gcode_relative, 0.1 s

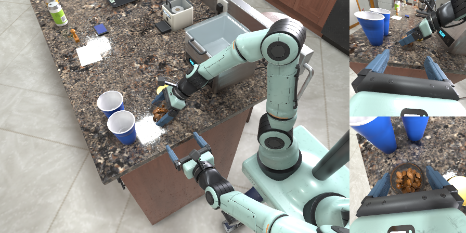R 235 -484 44, 67 -21 -71, -29 -96 0, 94. L 231 -297 84, -3 -97 -26, -100 3 0, 94. Camera 410 53 811, -24 -52 -82, -87 49 -6

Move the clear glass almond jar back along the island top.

G4 P0
